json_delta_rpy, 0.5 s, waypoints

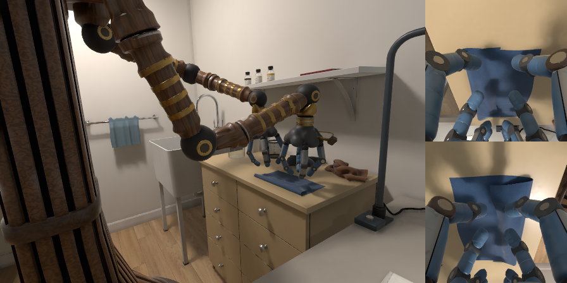R 661 -264 213, 0 9 -100, -70 71 7, 43, tips 0 -31 179, 32 0 179, 0 32 179, -32 0 179. L 663 -89 215, 0 -18 -98, 72 68 -12, 67, tips 0 44 179, 43 0 179, 0 -43 179, -43 0 179. Base. Camera 0 -781 494, 48 86 -18, 86 -50 -7

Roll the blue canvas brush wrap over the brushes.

{"right": {"position": {"x": 3.5, "y": 17.6, "z": -2.8}, "rotation": {"roll": -1.9, "pitch": 0.1, "yaw": 1.2}, "thumb": {"thumb_x": 0.0, "thumb_y": 0.1, "thumb_z": 0.0}, "index": {"index_x": 0.3, "index_y": 0.0, "index_z": 0.0}, "middle": {"middle_x": 0.0, "middle_y": 0.3, "middle_z": 0.0}, "ring": {"ring_x": -0.3, "ring_y": 0.0, "ring_z": 0.0}}, "left": {"position": {"x": 3.0, "y": 18.1, "z": -0.6}, "rotation": {"roll": -9.1, "pitch": -0.8, "yaw": 0.9}, "grip": 0.46, "thumb": {"thumb_x": 0.0, "thumb_y": 10.4, "thumb_z": 0.0}, "index": {"index_x": 12.6, "index_y": 0.0, "index_z": 0.0}, "middle": {"middle_x": 0.0, "middle_y": -12.3, "middle_z": 0.0}, "ring": {"ring_x": -12.3, "ring_y": 0.0, "ring_z": 0.0}}, "base": {"forward": 0.2, "left": -0.1, "turn_left": 0.0}}
